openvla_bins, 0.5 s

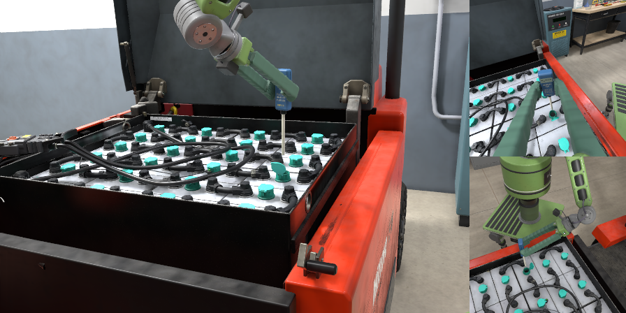R 109 -160 1114, 56 29 78, 77 15 -61, 37. Camera 449, -5 -95 -30

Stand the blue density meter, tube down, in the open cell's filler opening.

129 177 142 128 128 128 48
